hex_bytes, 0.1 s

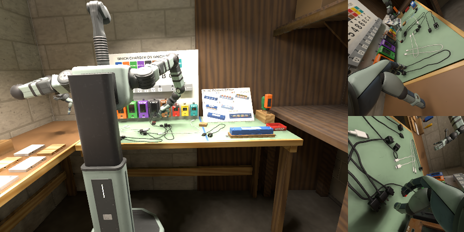R -93 362 1372, -4 95 31, -99 0 -12, 33, tips 13 17 104, 20 62 106, 5 62 105, -8 34 55. L -741 273 1273, 1 100 0, -92 1 -38, 81, tips 13 10 103, 18 -89 104, 3 -90 105, -11 -90 102. Base. Camera 447, -1 25 97, 100 5 0

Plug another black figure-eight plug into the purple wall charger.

8247FB82C79F806730980800800800800800800800800800800800800800800800800800800000800800800800800800800800800800800800800800800
